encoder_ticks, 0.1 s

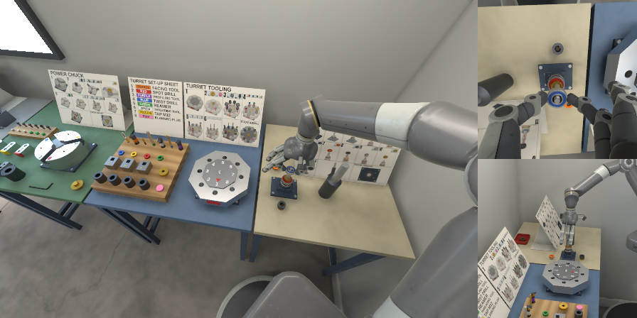R joints -6 34 49 102 -46 67 -74, 447 378 1013, -2 3 -100, -51 86 3, 33, tips 0 -30 176, 30 100 174, 0 27 178, -30 95 176. Torso joints 774. Base. Head 46 52. Camera -8 211 1637, 43 44 -79, 72 -70 0
1977,2433,2604,3204,1522,2812,1208,33,0,-30,176,30,100,174,0,27,178,-30,95,176,774,0,0,2048,2570,2640

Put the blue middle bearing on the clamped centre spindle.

1973,2442,2598,3210,1519,2796,1219,19,0,-20,173,30,100,174,0,11,173,-30,96,176,774,0,0,2048,2570,2640
